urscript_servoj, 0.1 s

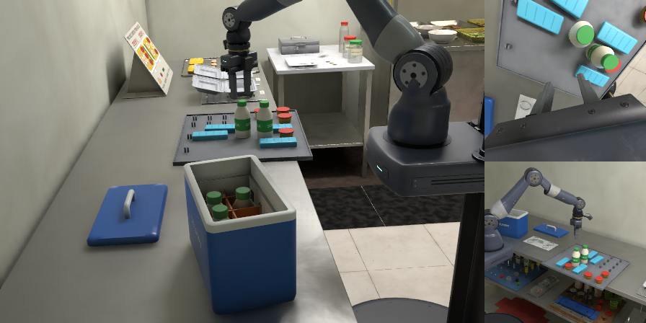R joints 40 50 64 0 66 10, 484 -359 184, 0 1 -100, -77 -63 0, 44. Torso joints 582. Base. Camera 541 1224 629, -3 -92 -39, -100 5 -4
servoj([0.7048, 0.8780, 1.1122, 0.0036, 1.1549, 0.1800])
rq_move(153)
set_torso([0.582])
set_base([0.000, 0.000, 0.0000])

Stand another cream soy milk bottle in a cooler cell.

servoj([0.7751, 0.9771, 0.9484, -0.0024, 1.2135, 0.2342])
